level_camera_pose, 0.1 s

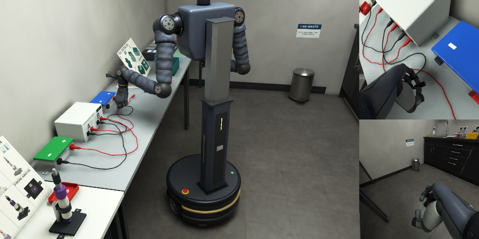R 195 781 2156, -22 79 57, 93 -1 37, 13, tips 17 27 106, 17 67 107, 6 43 74, -10 40 66, -22 39 59. L -366 839 1641, 9 90 43, 30 -44 85, 0, tips 16 -36 105, 19 -56 108, 6 -45 63, -10 -42 56, -22 -41 51. Base. Camera 885, -1 50 87, 100 2 0
R549695789478579557593499537013t500500500i500500500m500500500r500500500l500500500 L408710660509590543530456585000t500500500i500500500m500500500r500500500l500500500 B500500500

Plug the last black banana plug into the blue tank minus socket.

Rt500499500 L405710657505589546520454587000t505475482i506525480m500500501l501500501
